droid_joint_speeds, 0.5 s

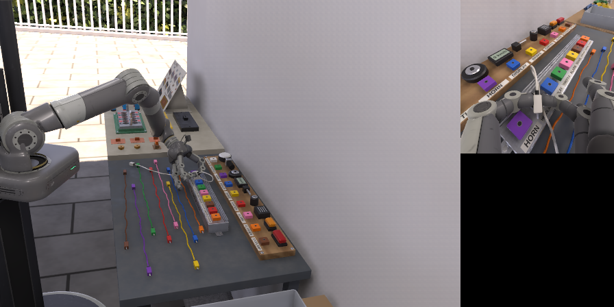R joints -43 68 36 83 120 -105 87, 514 463 60, 74 -38 -56, -46 -89 -1, 6, tips 0 -16 155, 30 95 176, 0 13 158, -30 95 176. Torso joints 773. Base. Camera 910 -1108 863, -15 91 -39, 98 19 6

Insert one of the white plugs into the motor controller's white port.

[0.02, -0.03, 0.03, 0.03, 0.01, -0.03, 0.01, 1.00, 0.000, 0.000, 0.000, 0.000, 0.000, 0.000, 0.000, 0.000, 0.000, 0.000, 0.000, 0.000, -0.002, 0.000, 0.000, 0.000]
